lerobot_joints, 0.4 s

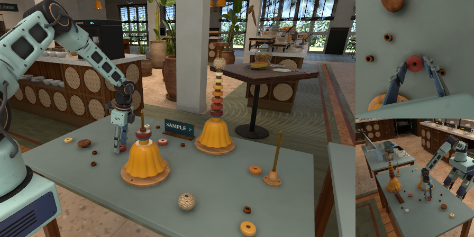R joints -30 60 -25 85 45 48 -123, 565 172 26, -5 16 -99, 96 27 0, 53. Torso joints 331. Base. Camera -106 -493 524, 81 44 -38, 48 -88 0
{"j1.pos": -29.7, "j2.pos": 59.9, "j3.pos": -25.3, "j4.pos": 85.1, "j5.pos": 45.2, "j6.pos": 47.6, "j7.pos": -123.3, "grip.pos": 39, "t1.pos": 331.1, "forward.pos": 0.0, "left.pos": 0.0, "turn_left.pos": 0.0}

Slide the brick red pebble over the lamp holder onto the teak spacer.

{"j1.pos": -30.7, "j2.pos": 56.8, "j3.pos": -27.4, "j4.pos": 87.4, "j5.pos": 45.2, "j6.pos": 49.3, "j7.pos": -124.0, "grip.pos": 32, "t1.pos": 331.0, "forward.pos": 0.0, "left.pos": 0.1, "turn_left.pos": 0.0}
